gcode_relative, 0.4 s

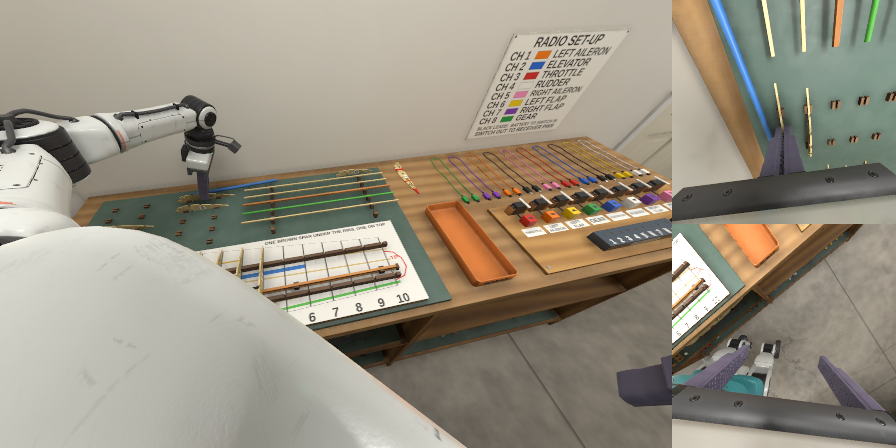R 297 -225 269, 0 0 -100, 0 -100 0, 128. L 345 691 32, -25 24 -94, -69 -72 0, 3. Base. Head 34 49. Camera 135 44 503, 55 37 -75, 56 -83 0

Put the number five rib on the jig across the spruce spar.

T2 G91 G1 X-0.2 Y-0.7 Z21.0 A0.0 B0.0 C0.0 S0.0
